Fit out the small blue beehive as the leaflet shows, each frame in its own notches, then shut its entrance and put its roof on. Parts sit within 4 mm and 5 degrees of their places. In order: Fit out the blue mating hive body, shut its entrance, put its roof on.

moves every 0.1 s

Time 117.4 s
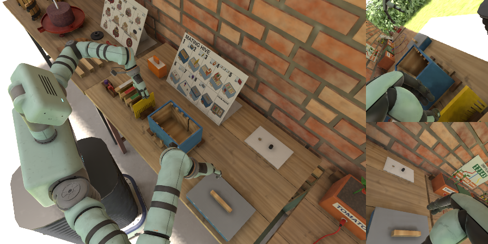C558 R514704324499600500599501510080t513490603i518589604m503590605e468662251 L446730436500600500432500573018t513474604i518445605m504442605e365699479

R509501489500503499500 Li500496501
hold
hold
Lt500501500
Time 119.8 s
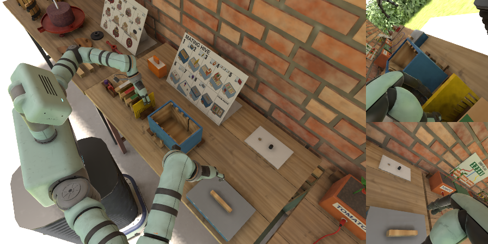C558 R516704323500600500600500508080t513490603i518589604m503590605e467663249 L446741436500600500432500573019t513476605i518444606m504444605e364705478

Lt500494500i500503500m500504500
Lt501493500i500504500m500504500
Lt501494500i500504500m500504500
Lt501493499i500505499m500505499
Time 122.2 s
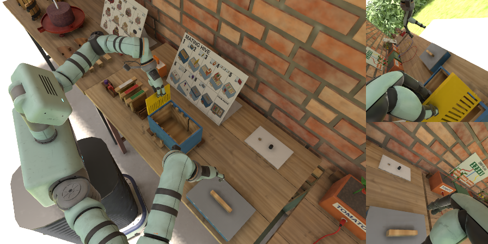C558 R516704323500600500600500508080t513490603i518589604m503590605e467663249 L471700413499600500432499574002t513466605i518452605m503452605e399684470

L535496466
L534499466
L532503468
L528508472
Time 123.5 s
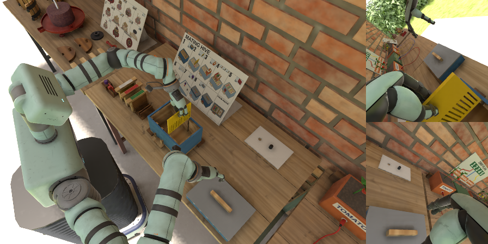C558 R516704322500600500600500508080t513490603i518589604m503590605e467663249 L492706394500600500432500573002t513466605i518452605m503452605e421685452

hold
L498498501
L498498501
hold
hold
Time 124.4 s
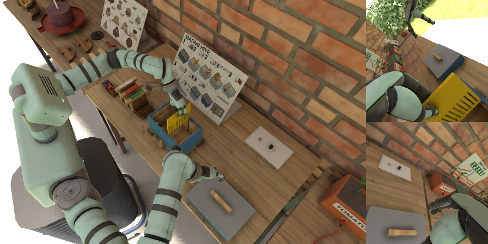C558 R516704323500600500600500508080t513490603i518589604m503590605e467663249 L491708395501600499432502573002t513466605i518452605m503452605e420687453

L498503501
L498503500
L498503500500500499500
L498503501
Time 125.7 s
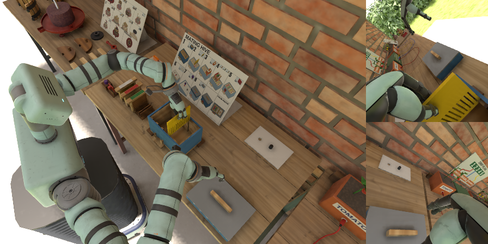C558 R516704323500600500600500508080t513490603i518589604m503590605e467663249 L491713395501600499432502573002t513466605i518452605m503452605e419690454

L499515500
L498520500
L498523500
L499524500
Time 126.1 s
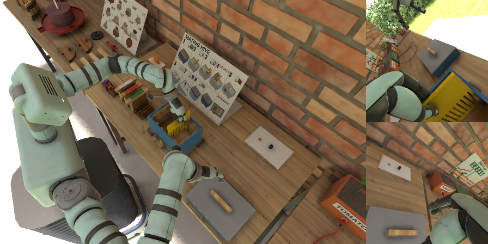C558 R516704323500600500600500508080t513490603i518589604m503590605e467663249 L491722395501600499432502573002t513466605i518452605m503452605e418696454

L498523500
L498523500
L498523501e498520497
L499521501
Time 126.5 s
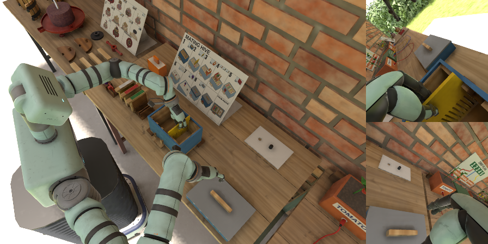C558 R516704323500600500600500508080t513490603i518589604m503590605e467663249 L491733395501600499432502573002t513466605i518452605m503452605e417704454

L499517500
L498511500
L498507501
hold
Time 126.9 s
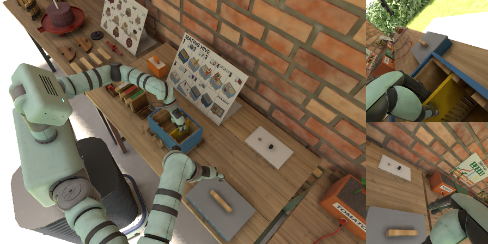C558 R516704323500600500600500508080t513490603i518589604m503590605e467663249 L491740395501600499432502573001t513466605i518452605m503452605e416708453

hold
L499500500t499497499i500504499m500503499
Lt500499500i500501500m500501500
Lt500501500i500499500m500499500
Li500498500m500498500
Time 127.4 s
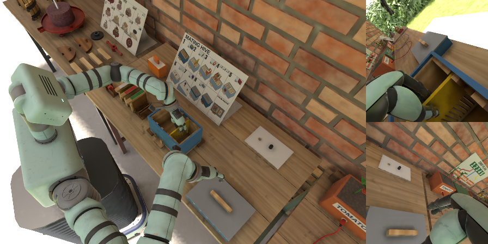C558 R516704323500600500600500508080t513490603i518589604m503590605e467663249 L491740394501600499432502573004t513468605i518452606m503452605e416708453

Lt500501500i500498500m500498500
Lt500502500i500497500m500497500
Lt500507500i500495500m500494500
Lt500507499
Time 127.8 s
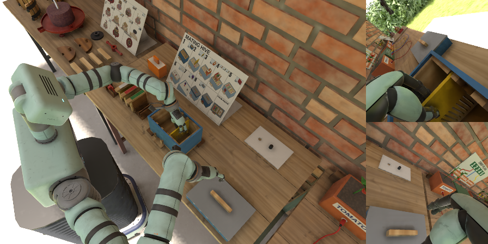C558 R516704323500600500600500508080t513490603i518589604m503590605e467663249 L491740394501600499432502573010t512471605i519448605m503448605e416708453

Li499497500m500498500
hold
L498496501t500501500
L498488501
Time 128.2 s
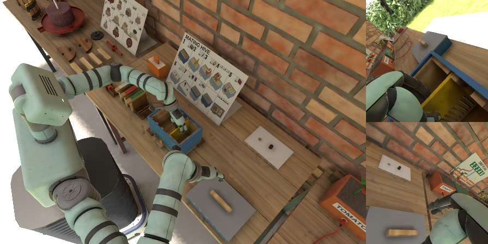C558 R516704323500600500600500508080t513490603i518589604m503590605e467663249 L491740395501600499432502573017t512476604i518446605m503446605e416708453

L498479501m500499501
L498474500
L498474502
L496476511500495500500
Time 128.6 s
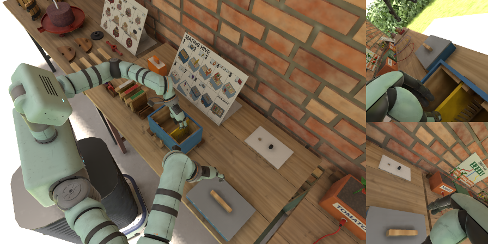C558 R516704323500600500600500508080t513490603i518589604m503590605e467663249 L491730395501600499432502573018t512476604i518446605m503445606e417702454

L493480521500490500500
L489487533500487501500
L486492544500484501500
L485497548500483500500
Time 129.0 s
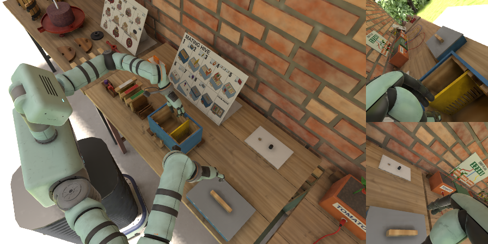C558 R516704323500600500600500508080t513490603i518589604m503590605e467663249 L487724409501600499419501558018t512476604i518446605m503445606e409697463

L485499548500482500500
L486500548500482501500
L486500548500483501500
L485500549500483500500
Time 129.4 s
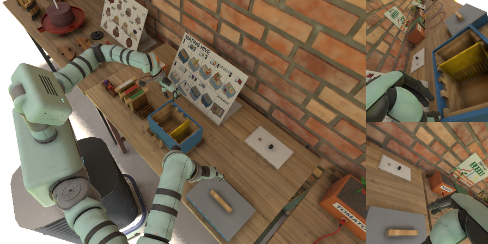C558 R516704323500600500600500508080t513490603i518589604m503590605e467663249 L480724431501600499406501534018t512476604i518446605m503445606e394695472

L485500549500482500500
L485500548501482501500
L486500548501482501500
L486500548500482500500
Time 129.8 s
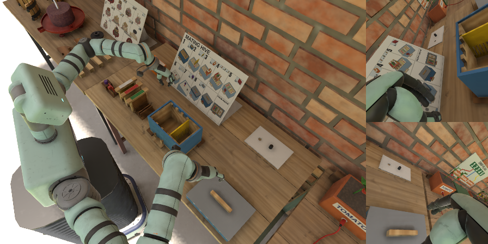C558 R516704323500600500600500508080t513490603i518589604m503590605e467663249 L474725453501600499400501507018t512476604i518446605m503445606e381692477

L486500548500482500500
L485500548501482501500
L485499548501483501500
L486500547501483500500
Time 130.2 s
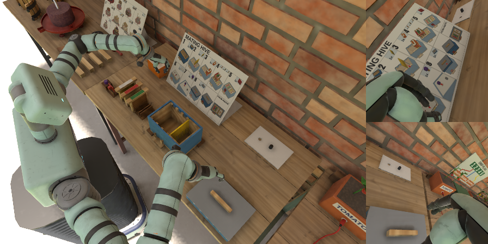C558 R516704323500600500600500508080t513490603i518589604m503590605e467663249 L467725475500600500402500479018t512476604i518446605m503445606e371690479

L486500547501482500500
L486500548500482500500
L486501547500482500500
L486502544501483500500
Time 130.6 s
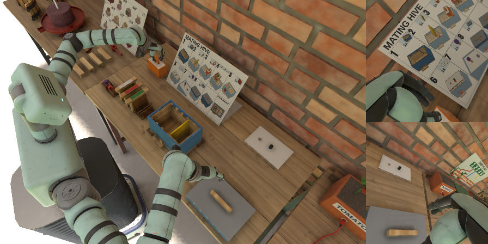C558 R516704323500600500600500508080t513490603i518589604m503590605e467663249 L461726496500600499412500453018t512476604i518446605m503445606e367688479

L488505539501485501500
L491510530501487501500
L494512519501490500500
L497507509
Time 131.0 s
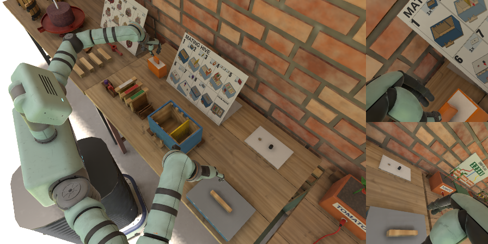C558 R516704323500600500600500508080t513490603i518589604m503590605e467663249 L457731510500600500423500437018t512476604i518446605m503445606e366689479

L498501502501499500500
hold
hold
hold
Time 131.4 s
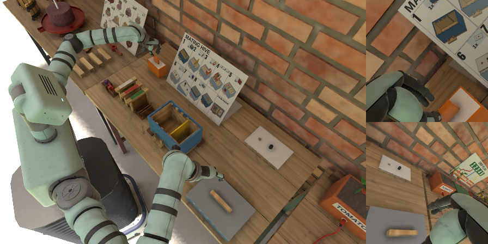C558 R516704323500600500600500508080t513490603i518589604m503590605e467663249 L457731511500600500423500436018t512476604i518446605m503445606e366690479

L500499499
L501499498
hold
hold
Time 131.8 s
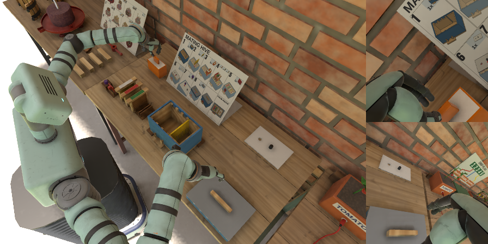C558 R516704323500600500600500508080t513490603i518589604m503590605e467663249 L457732511500600500423500436018t512476604i518446605m503445606e367690479

hold
L499507499t500505500i500495500m500496500
L499516499500499499500t500508500i500491500m500492500
L499519500
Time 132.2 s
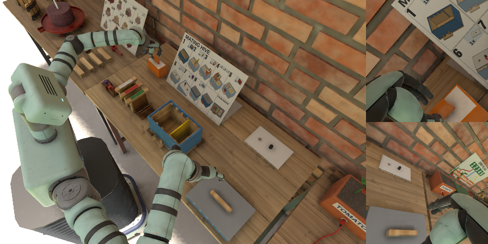C558 R516704323500600500600500508080t513490603i518589604m503590605e467663249 L457737510500600500424500435029t512481604i518439606m503440606e366691479

L499517500i500496500
L499509499
L499501499
hold
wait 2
